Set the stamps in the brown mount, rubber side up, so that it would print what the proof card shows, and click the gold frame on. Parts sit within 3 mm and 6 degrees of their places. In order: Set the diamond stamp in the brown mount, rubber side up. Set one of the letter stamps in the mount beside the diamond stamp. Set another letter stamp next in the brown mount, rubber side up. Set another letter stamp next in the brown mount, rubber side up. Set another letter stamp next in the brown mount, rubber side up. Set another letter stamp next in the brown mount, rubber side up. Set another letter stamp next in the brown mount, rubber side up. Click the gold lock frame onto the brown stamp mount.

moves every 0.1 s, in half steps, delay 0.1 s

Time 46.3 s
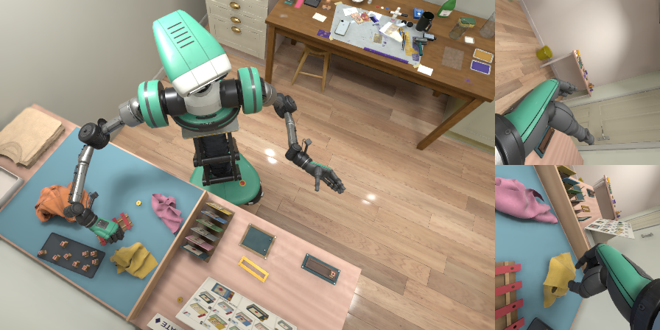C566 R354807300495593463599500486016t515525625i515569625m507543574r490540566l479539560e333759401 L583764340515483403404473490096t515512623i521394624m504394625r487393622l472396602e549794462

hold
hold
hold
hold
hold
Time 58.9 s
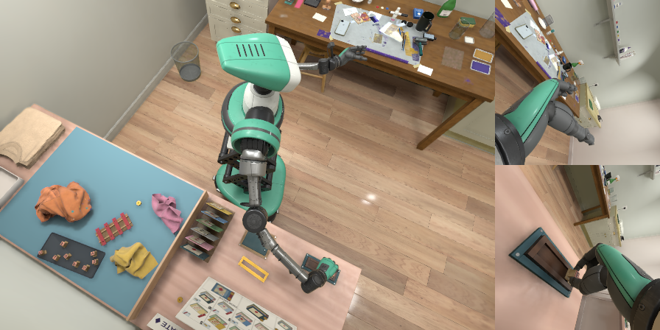C566 R590834266542588478546500589004t515533624i516560625m507545563r490543556l478542551e507769311 L650764522597483481476473407096t515512623i521394624m504394625r487393622l472396602e523794532

R500508500
hold
hold
R500500500
hold
hold
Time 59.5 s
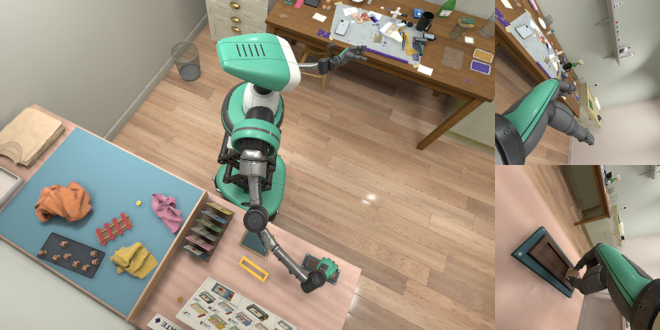C566 R590836266542588478546500589004t515533624i516560625m507545563r490543556l478542551e508769312 L649764522597483481476473407096t515512623i521394624m504394625r487393622l472396602e523794532

R503502499
R507506497t501514495i502488496
Rt500505499i500496499
Rt500499500i500501500
Rt500499500i500501500
Rt500498500i500502500
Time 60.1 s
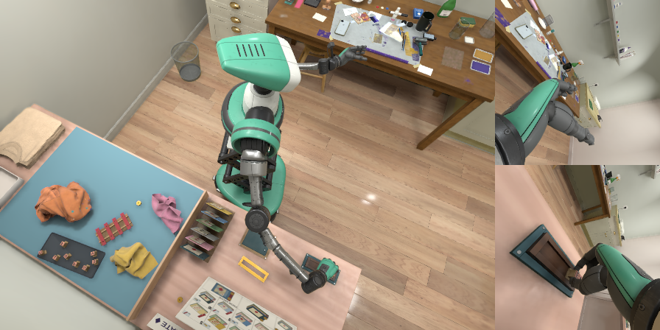C566 R591837265542588478546500589006t515532625i515561625m507545563r490543556l478542551e510770312 L649764522597483481476473407096t515512623i521394624m504394625r487393622l472396602e523794532

Ri500502500
Rt501497500i500503500
hold
Rt500498500m500500502r500499502l500499501
Rm500499505r500500504l501498505
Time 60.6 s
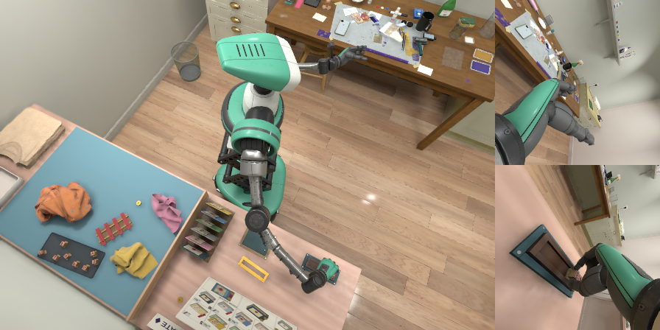C566 R591837265542588478546500589011t516528625i516565625m507545563r490543556l478542551e510770312 L649764522597483481476473407096t515512623i521394624m504394625r487393622l472396602e523794532

R500496500t500498500i500502500m500499504r500499504l500499503
R500484500t500497500i500504500m500499507r500497504l501498503
R498468499498502499500r500498504l501498503e478478490
R493452503498506499500m500500505r500499505e457466485
R488446506498510499500
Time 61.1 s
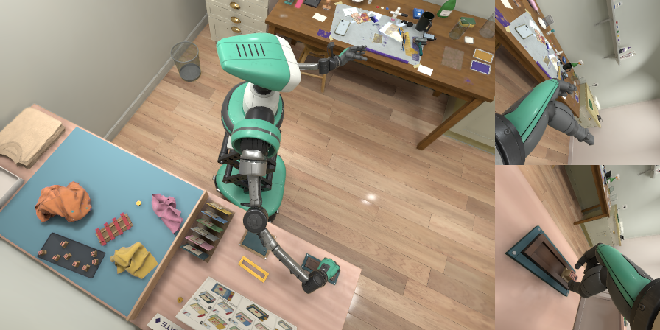C566 R591832265542587476547501588016t515525625i516569625m507543572r490540563l479539557e508768311 L650764522597483481476473407096t515512623i521394624m504394625r487393622l472396602e523794532

R485454514498518499500l500500502e436466490
R486462517500526500500e435474499
R488468511502530501500
R489468502502530501500
R484464499503530502500
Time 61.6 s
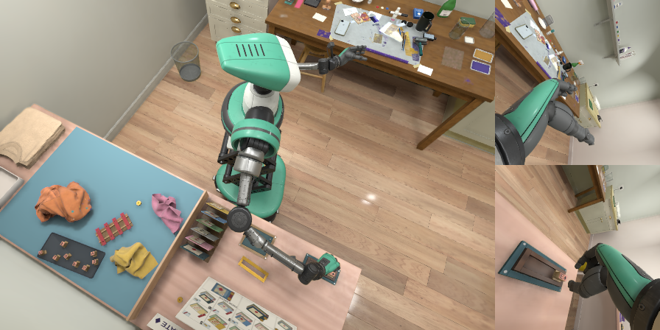C566 R588821268536588468564501577016t515525625i516569626m507543574r490540566l479538559e492760309 L649764522597483481476473407096t515512623i521394624m504394625r487393622l472396602e523794532

R475458497505530503500
R465454498503528502500
R463454497503524499500
R466462496503520499500
R475470497502514501500
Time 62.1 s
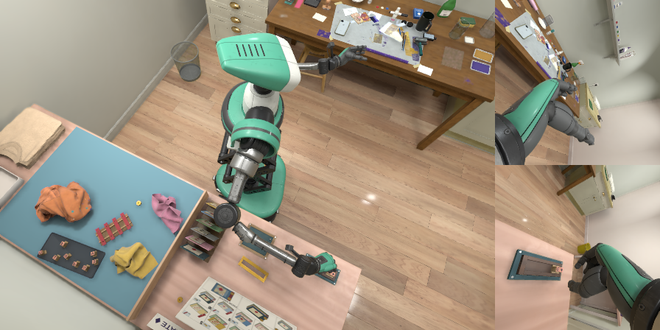C566 R580810267527589463581500558016t515525625i516569626m507543574r490540566l479538559e480759313 L649764522597482481476473407096t515512623i521394624m504394625r487393622l472396602e523794532

R487484498502508501500
hold
hold
hold
hold
B495499496
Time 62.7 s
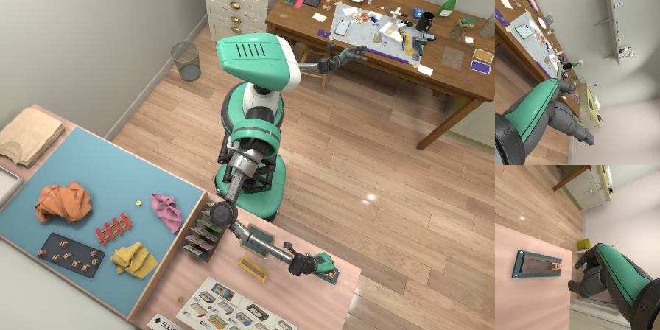C566 R577807267524589462584500554016t515525625i516569626m507543574r490540566l479538559e477760314 L649764522597483481476473407096t515512623i521394624m504394625r487393622l472396602e523794532

B488497488
B479494479
B470492472
B461491464
B454490457
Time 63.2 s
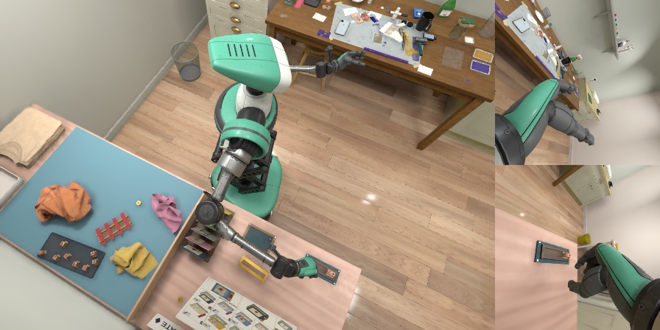C566 R556807262521590461588500548016t515525625i516569626m507543574r490540566l479538559e462760316 L645764511595483474470473409096t515512623i521394624m504394625r487393622l472396602e520794530

B448488451
B443487447
B439487442
B436487439
B434486438
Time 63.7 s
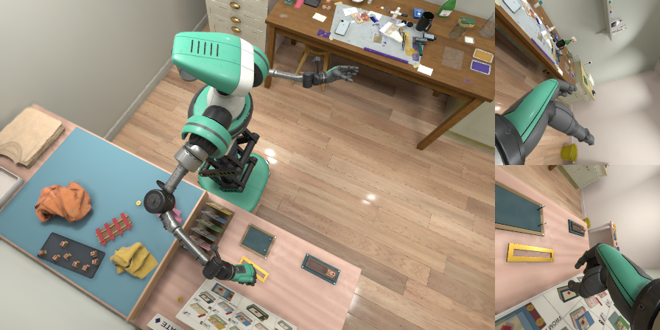C566 R491807257514590458595500531016t515525625i516569626m507543574r490540566l479538559e413760327 L627764484588483456453473416096t515512623i521394624m504394625r487393622l472396602e509794527

B434486438
B435486438
B437486440
B441487444
B445488448
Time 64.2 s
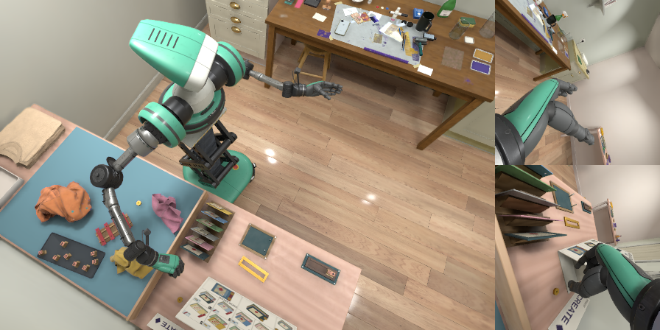C566 R417807267504589455600500508016t515525625i516569626m507543574r490540566l479538559e356760353 L600764458576482438435473429096t515512623i521394624m504394625r487393622l472396602e495794526

B451489454
B458490460
B466492467
B474493475
B482495483
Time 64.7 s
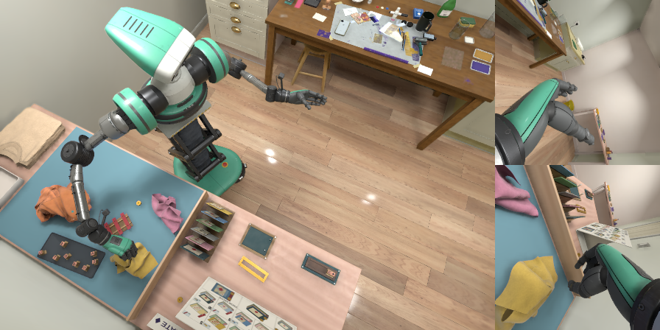C566 R369807283497589455600499493016t515525625i516569626m507543574r490540566l479538559e320760379 L579763444566482427425473439096t515512623i521394624m504394625r487393622l472396602e485794527

B491498492
hold
hold
hold
hold
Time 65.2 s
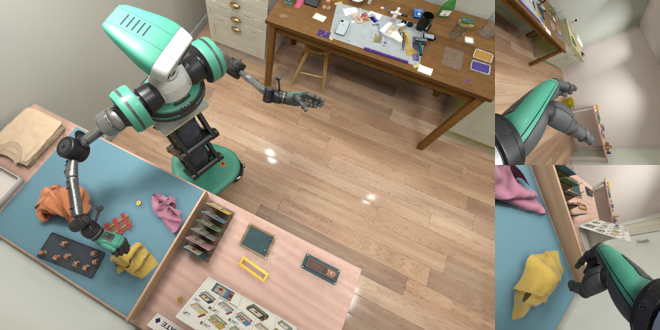C566 R363807286496589455600500491016t515525625i516569626m507543574r490540566l479538559e313760385 L577764442564483425424473441096t515512623i521394624m504394625r487393622l472396602e483794528

hold
hold
hold
hold
R494488498500504500500
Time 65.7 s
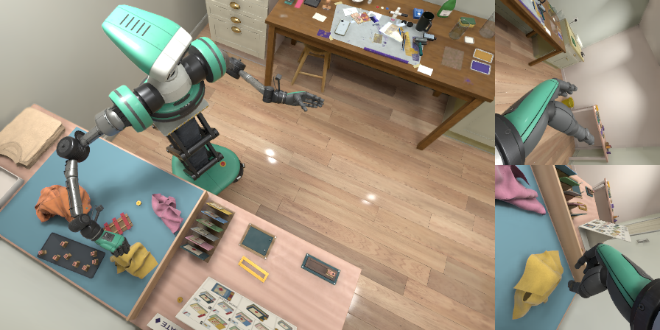C566 R363807286496589455600500491016t515525625i516569626m507543574r490540566l479538559e313760385 L577764442564483425424473441096t515512623i521394624m504394625r487393622l472396602e483794528

R484478499500510500500
R471482499501518498500
R462496498501526498500
R453506494501532498500
R447512492503534499500
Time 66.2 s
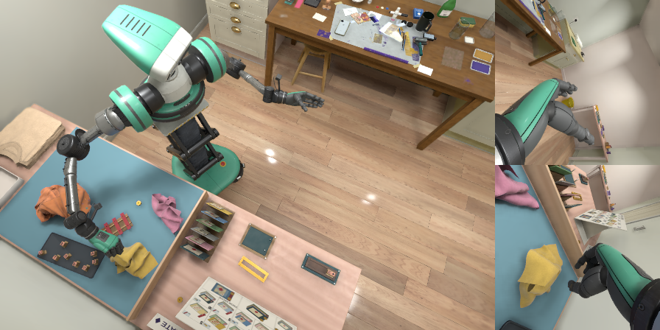C566 R356805285490590457597499476016t515525625i516569626m507543574r490540566l479538559e312761388 L577764442564483425424473441096t515512623i521394624m504394625r487393622l472396602e483794528

R443516494503536499500
R442520496502536501500e500518517
R440520495502538501500e502520518
R440516492503538499500
R439516494503536499500
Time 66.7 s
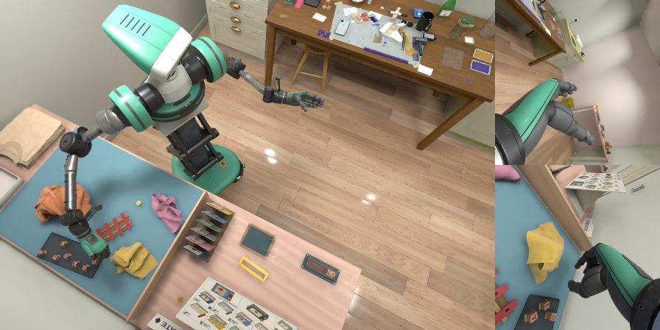C566 R340809284477591465584500445016t515525625i516569626m507543574r490540566l479538559e312764393 L577764442564482425424473441096t515512623i521394624m504394625r487393622l472396602e483794528

R439516494503536499500
R436516494501536498500
R433516495501538498500
R433516495504538498500
R430518495504536498500
